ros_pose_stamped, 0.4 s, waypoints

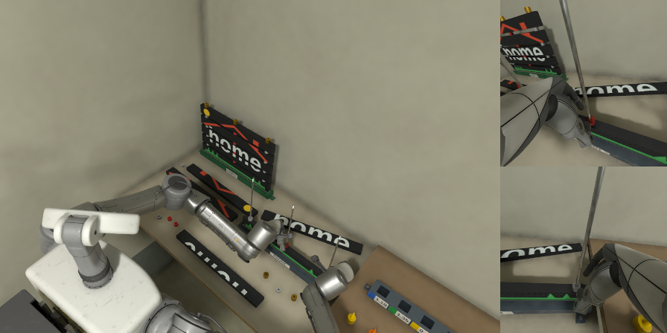R 634 -410 112, 19 36 -91, 89 -46 0, 15, tips 16 29 122, 17 73 124, 7 47 80, -11 44 71. L 661 -203 112, 22 -34 -91, -84 -54 0, 15, tips 16 -29 122, 17 -73 124, 7 -47 80, -11 -44 71. Base. Camera -131 -519 1270, 62 39 -68, 56 -83 4
right_pose: {position: {x: 0.6339, y: -0.4103, z: 0.1118}, orientation: {x: -0.836, y: -0.507, z: -0.179, w: 0.108}}
right_gripper: {position: 0.0154}
right_thumb: {thumb_x: 0.0161, thumb_y: 0.0286, thumb_z: 0.1223}
right_index: {index_x: 0.0174, index_y: 0.0734, index_z: 0.1239}
right_middle: {middle_x: 0.0067, middle_y: 0.0471, middle_z: 0.0796}
right_ring: {ring_x: -0.0108, ring_y: 0.0435, ring_z: 0.0709}
left_pose: {position: {x: 0.6607, y: -0.2030, z: 0.1122}, orientation: {x: 0.857, y: -0.471, z: 0.182, w: 0.100}}
left_gripper: {position: 0.0153}
left_thumb: {thumb_x: 0.0161, thumb_y: -0.0286, thumb_z: 0.1222}
left_index: {index_x: 0.0174, index_y: -0.0731, index_z: 0.1240}
left_middle: {middle_x: 0.0071, middle_y: -0.0471, middle_z: 0.0798}
left_ring: {ring_x: -0.0105, ring_y: -0.0437, ring_z: 0.0713}
base: {forward: 0.0000, left: 0.0000, turn_left: 0.000}

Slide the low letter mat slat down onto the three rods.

right_pose: {position: {x: 0.6312, y: -0.4155, z: 0.1254}, orientation: {x: -0.836, y: -0.507, z: -0.178, w: 0.108}}
right_gripper: {position: 0.0153}
right_thumb: {thumb_x: 0.0160, thumb_y: 0.0286, thumb_z: 0.1223}
right_index: {index_x: 0.0172, index_y: 0.0732, index_z: 0.1238}
right_middle: {middle_x: 0.0066, middle_y: 0.0472, middle_z: 0.0799}
right_ring: {ring_x: -0.0108, ring_y: 0.0433, ring_z: 0.0707}
left_pose: {position: {x: 0.6580, y: -0.1978, z: 0.1251}, orientation: {x: 0.857, y: -0.471, z: 0.181, w: 0.100}}
left_gripper: {position: 0.0149}
left_thumb: {thumb_x: 0.0160, thumb_y: -0.0294, thumb_z: 0.1222}
left_index: {index_x: 0.0172, index_y: -0.0730, index_z: 0.1239}
left_middle: {middle_x: 0.0071, middle_y: -0.0471, middle_z: 0.0800}
left_ring: {ring_x: -0.0105, ring_y: -0.0438, ring_z: 0.0707}
base: {forward: 0.0000, left: 0.0001, turn_left: 0.000}
